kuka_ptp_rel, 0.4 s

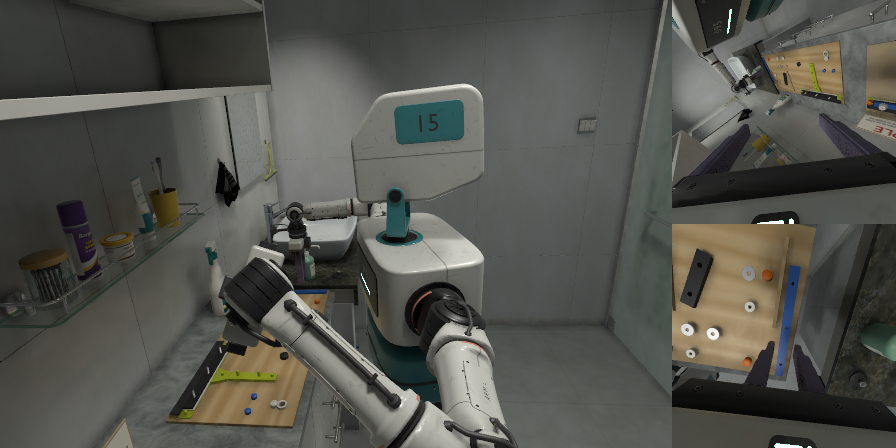R joints 97 106 -98 98 -92 89 6, 282 -601 77, 0 0 -100, -23 -97 0, 35. L joints 107 76 -70 110 144 -72 28, 382 168 425, 16 -86 -49, 38 51 -77, 128. Torso joints 377. Base. Camera 296 804 765, -11 -94 -33, -99 13 -7

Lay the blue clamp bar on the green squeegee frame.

R: PTP_REL {A1 -0.99, A2 -0.20, A3 -1.48, A4 -0.36, A5 -0.06, A6 -2.45, A7 -0.11}
